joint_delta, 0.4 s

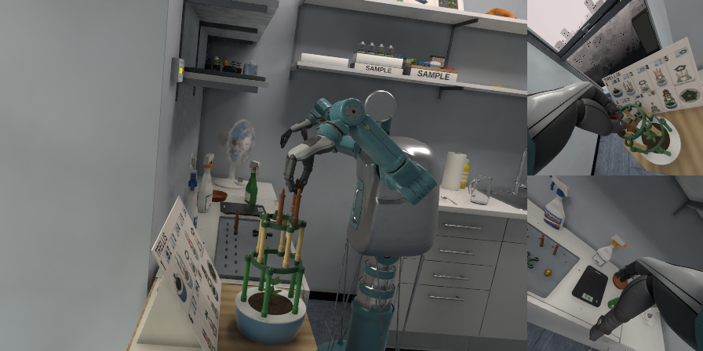R joints 86 66 -36 132 81 -107 55, 411 -290 347, 0 0 -100, 100 0 0, 96, tips 15 -12 123, 21 106 124, 4 106 125. L joints 83 92 -37 81 70 -92 22, 398 665 373, 3 -2 -100, -79 -61 -1, 3, tips 15 -37 125, 21 -57 125, 4 -54 124. Torso joints 283. Base. Camera 420 1710 607, 6 -98 -20, -99 -8 12

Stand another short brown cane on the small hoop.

L478528472519529544517497t499492498i500503499m501504498 B500500500
